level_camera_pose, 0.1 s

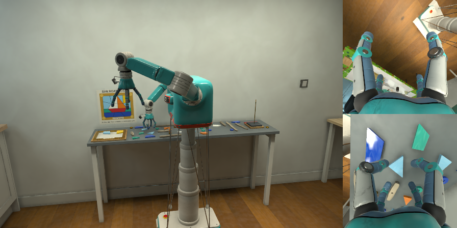R -209 669 2066, 1 100 0, 20 -1 98, 64, tips 0 -39 123, 38 0 123, 0 39 123, -38 0 123. L -217 253 1151, 0 100 0, -14 0 99, 126, tips 0 73 123, 73 0 123, 0 -73 123, -73 0 123. Base. Camera 738, -1 26 97, 100 2 0
R448667767501600500520499598064t500500500i500500500m500500500r500500500 L446563538500600500486500599126t500500500i500500500m500500500r500500500 B500500500

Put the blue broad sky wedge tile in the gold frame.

R449668767501600500520499598056t500505500i496500500m500496500r504500500
